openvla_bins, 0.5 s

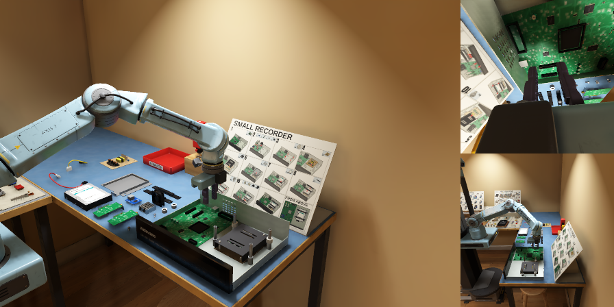R -54 135 1179, -1 93 37, -64 28 -72, 29. Base. Camera 656, 2 -93 -37

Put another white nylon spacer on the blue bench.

182 139 89 128 128 128 102 128 128 128
